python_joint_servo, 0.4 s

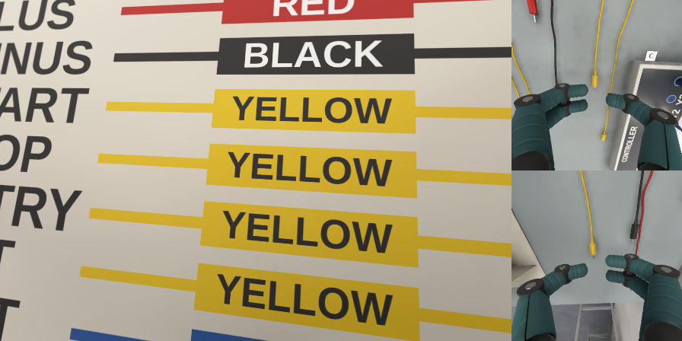R joints 115 46 -86 83 98 -88 70, 549 -105 899, -2 -12 -99, 99 -16 0, 23, tips 0 -20 130, 12 19 131, -12 19 131. L joints 98 66 -70 70 94 -90 17, 605 331 900, -1 -2 -100, -99 16 0, 23, tips 0 21 129, 12 -19 131, -12 -19 131. Torso joints 417. Base. Head 0 23. Camera 193 0 984, 92 0 -39, 0 -100 0
right.servo_j([1.999, 0.799, -1.504, 1.447, 1.704, -1.544, 1.225])
right.gripper.move(0.023)
right.move_thumb(0.000, -0.020, 0.130)
right.move_index(0.012, 0.019, 0.131)
right.move_middle(-0.012, 0.019, 0.131)
left.servo_j([1.713, 1.159, -1.215, 1.228, 1.637, -1.566, 0.294])
left.gripper.move(0.023)
left.move_thumb(0.000, 0.021, 0.129)
left.move_index(0.012, -0.019, 0.131)
left.move_middle(-0.012, -0.019, 0.131)
torso.move(0.417)
base.move(0.000, 0.000, 0.000)
head.move(0.001, 0.401)

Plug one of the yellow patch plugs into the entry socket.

right.servo_j([1.908, 0.678, -1.570, 1.390, 1.608, -1.497, 1.291])
right.gripper.move(0.022)
right.move_thumb(0.000, -0.021, 0.130)
right.move_index(0.012, 0.019, 0.130)
right.move_middle(-0.012, 0.020, 0.130)
left.servo_j([1.662, 1.045, -1.318, 1.294, 1.411, -1.497, 0.475])
left.gripper.move(0.022)
left.move_middle(-0.012, -0.020, 0.131)
